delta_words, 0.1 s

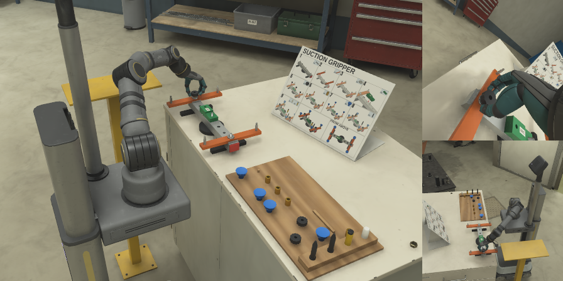R -63 903 1630, 0 100 -1, 92 1 39, 31, tips 12 17 104, 20 61 105, 5 61 105. Base. Camera 1885, 0 57 82, 100 -1 0

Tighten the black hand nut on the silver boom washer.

R left 1 down 1 near 2 ccw 32 open 2t500499499i500501500m500502500 B500500500
